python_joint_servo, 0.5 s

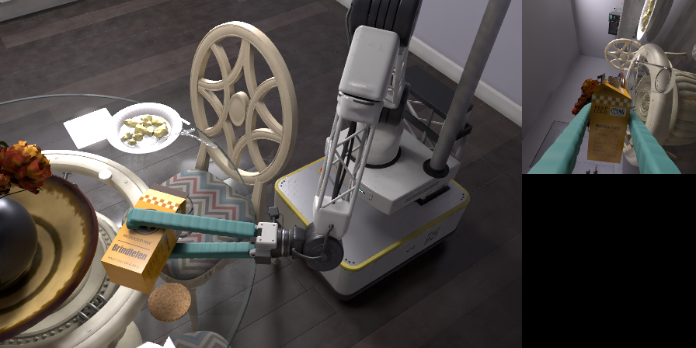R joints -35 34 118 -105 81 60, 975 166 894, 80 -61 -1, -4 -3 -100, 96. Torso joints 151. Camera 1134 888 1853, -38 -56 -74, -84 55 1
arm.servo_j([-0.613, 0.597, 2.056, -1.838, 1.416, 1.053])
arm.gripper.move(0.096)
torso.move(0.151)

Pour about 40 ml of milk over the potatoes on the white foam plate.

arm.servo_j([-0.613, 0.604, 2.058, -1.846, 1.449, 1.183])
arm.gripper.move(0.080)
